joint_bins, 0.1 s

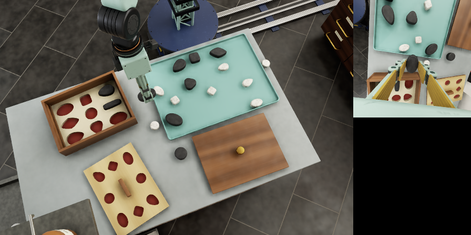R joints 35 42 101 15 31 42, 742 -437 113, 19 3 -98, 98 2 19, 45. Torso joints 155. Camera 1200 -471 1083, -31 10 -94, 35 94 -2

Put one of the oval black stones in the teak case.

133 130 122 130 131 119 57 128
